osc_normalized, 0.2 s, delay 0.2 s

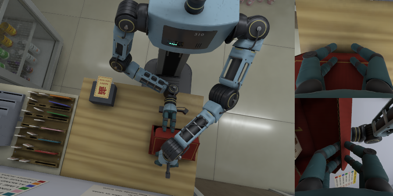R 472 -19 998, 94 -1 34, -34 0 94, 0, tips 18 -6 132, 19 7 130, -19 8 130, -19 -7 131. L 614 -11 939, 29 0 -96, 0 -100 0, 30, tips 18 23 131, 19 -23 131, -19 -23 131, -19 23 131. Base. Camera 531 -107 1919, -21 -3 -98, -12 99 0

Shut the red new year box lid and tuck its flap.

[-0.018, -0.007, -0.048, 0.007, 0.186, -0.008, 0.79, -0.001, -0.051, -0.004, 0.000, 0.044, 0.003, 0.000, 0.043, 0.002, 0.000, -0.045, 0.002, -0.008, -0.012, 0.009, 0.000, 0.005, -0.015, 0.46, 0.000, 0.000, 0.000, 0.000, 0.000, 0.000, 0.000, -0.006, 0.005, 0.000, 0.000, 0.000, 0.000, 0.000, 0.000]
